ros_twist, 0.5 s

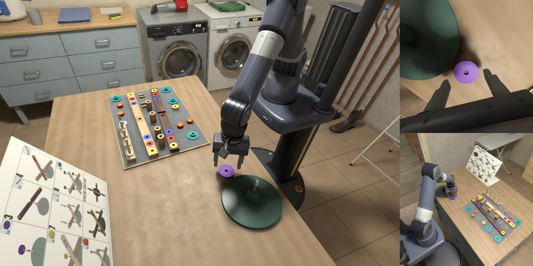R 447 273 44, 0 0 -100, 90 -44 0, 68. Base. Camera 718 700 636, -27 -69 -67, -94 34 2

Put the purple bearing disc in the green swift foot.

twist: {linear: {x: 0.004, y: 0.001, z: -0.056}, angular: {x: 0.00, y: 0.00, z: 0.00}}
gripper: {position: 0.068}
cmd_vel: {linear: {x: 0.000, y: 0.000}, angular: {z: 0.000}}
